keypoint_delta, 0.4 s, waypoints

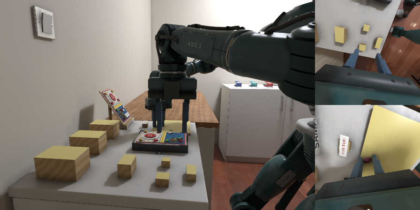R 3 267 907, 0 100 1, 92 0 38, 28. L 35 153 496, 0 100 0, 99 0 -13, 50. Base. Camera 291, 0 19 98, 100 0 0

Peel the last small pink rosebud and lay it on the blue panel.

R500501500514501505487501494 L500500500 B500500500
